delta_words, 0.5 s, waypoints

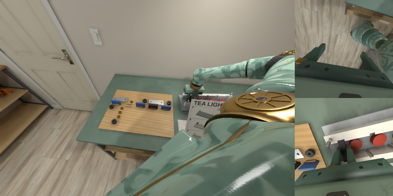R 302 541 465, 0 100 1, 100 0 -3, 17. L -416 268 -9, 0 100 0, 99 0 -13, 110. Base. Head -37 49. Camera 1465, 0 75 66, 100 0 0

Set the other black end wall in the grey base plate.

R up 27 open 12 L right 0 B500500500 E500500
